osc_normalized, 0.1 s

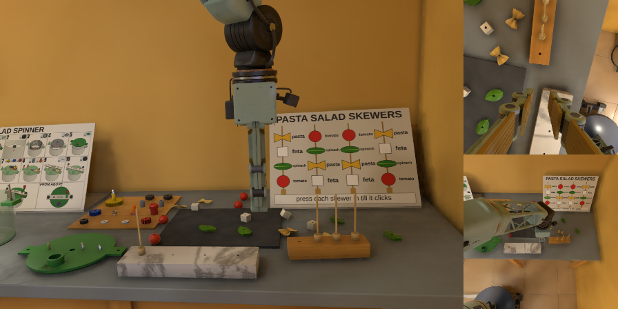R 771 194 142, -2 0 -100, -50 -87 0, 30. Base. Camera 405 -496 404, 40 89 -21, 90 -42 -6

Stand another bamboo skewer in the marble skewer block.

[0.117, -0.054, 0.031, 0.000, 0.000, 0.000, 0.66, 0.000, 0.000, 0.000]
